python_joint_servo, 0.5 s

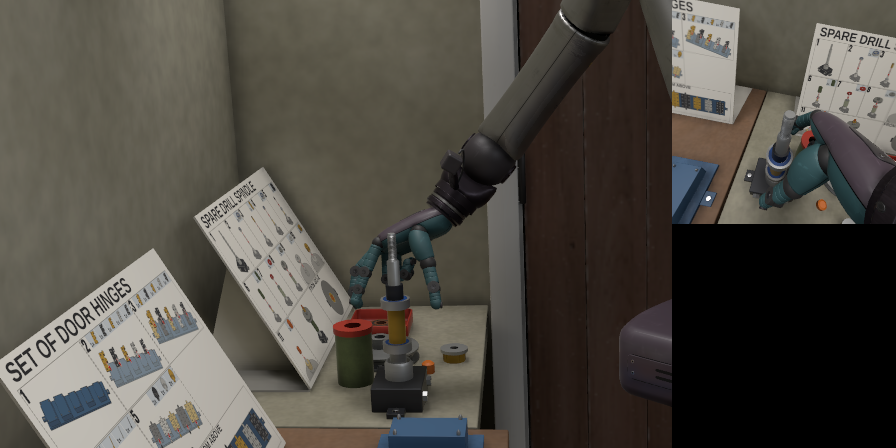R joints 6 31 12 110 68 36 -76, 497 183 147, -26 39 -88, 84 55 0, 96, tips 15 -10 123, 23 103 125, 6 103 126, -10 41 62, -21 39 57. Torso joints 674. Base. Camera -562 1080 559, 78 -59 -21, -61 -79 -7
arm.servo_j([0.097, 0.536, 0.204, 1.917, 1.180, 0.625, -1.326])
arm.gripper.move(0.096)
arm.move_thumb(0.015, -0.010, 0.123)
arm.move_index(0.023, 0.103, 0.125)
arm.move_middle(0.006, 0.103, 0.126)
arm.move_ring(-0.010, 0.041, 0.062)
arm.move_little(-0.021, 0.039, 0.057)
torso.move(0.674)
base.move(0.000, 0.000, 0.000)

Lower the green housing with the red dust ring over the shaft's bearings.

arm.servo_j([0.117, 0.563, 0.180, 1.869, 1.139, 0.669, -1.313])
arm.gripper.move(0.073)
arm.move_thumb(0.015, 0.005, 0.125)
arm.move_index(0.023, 0.091, 0.125)
arm.move_middle(0.006, 0.093, 0.125)
arm.move_ring(-0.010, 0.041, 0.065)
arm.move_little(-0.021, 0.039, 0.059)
